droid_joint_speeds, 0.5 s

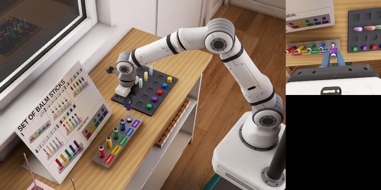R joints -28 30 94 0 56 19, 552 263 936, -1 0 -100, 16 -99 0, 21. Torso joints 437. Camera -202 1101 2148, 44 -54 -72, -78 -63 0

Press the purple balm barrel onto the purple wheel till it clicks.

[-0.01, 0.04, 0.04, 0.00, -0.08, 0.01, 1.00, 0.000]
